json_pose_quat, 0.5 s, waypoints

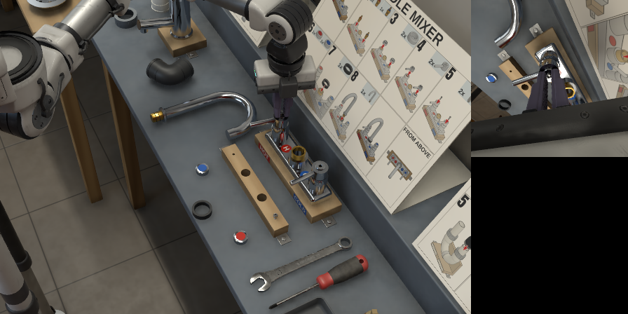R 714 -106 128, 0 0 -100, 95 -31 0, 8. Base. Camera 215 -896 1108, 28 57 -77, 90 -45 0
{"arm": {"position": [0.714, -0.106, 0.128], "rotation": [0.000, -0.809, -0.588, 0.002], "gripper": 0.008}, "base": [0.000, 0.000, 0.000]}

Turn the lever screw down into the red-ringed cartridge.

{"arm": {"position": [0.715, -0.103, 0.127], "rotation": [0.002, -1.000, -0.022, 0.000], "gripper": 0.000}}
